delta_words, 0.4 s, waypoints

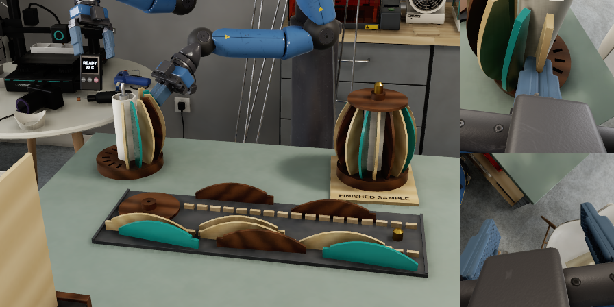R -378 521 1728, 14 85 -52, -66 -31 -69, 94. L -214 602 1526, -58 54 -61, -73 -1 69, 5. Base. Camera 1593, -1 43 90, 100 2 0

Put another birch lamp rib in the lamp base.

R right 0 tipaway 0 L right 3 down 1 near 4 cw 5 close 5 B500500500
